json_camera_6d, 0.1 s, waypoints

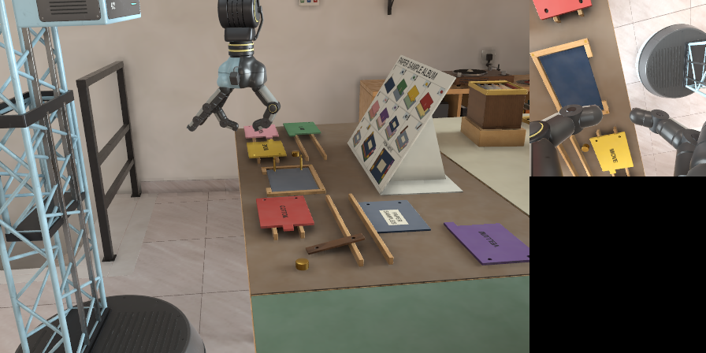R -49 -116 1252, 3 94 33, -98 -4 20, 34, tips 0 -32 157, 30 124 157, 0 26 160, -30 124 157. Camera 448, -3 -94 -34
{"arm": {"position": [-0.049, -0.116, 1.252], "rotation": [-0.197, 0.333, -0.922, -0.980, -0.035, 0.196], "gripper": 0.034, "thumb": [0.000, -0.032, 0.157], "index": [0.030, 0.124, 0.157], "middle": [0.000, 0.026, 0.160], "ring": [-0.030, 0.124, 0.157]}}

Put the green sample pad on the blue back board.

{"arm": {"position": [-0.030, -0.135, 1.312], "rotation": [-0.054, 0.339, -0.939, -0.998, 0.009, 0.060], "gripper": 0.034, "thumb": [0.000, -0.034, 0.160], "index": [0.030, 0.124, 0.158], "middle": [0.000, 0.021, 0.159], "ring": [-0.030, 0.124, 0.158]}}
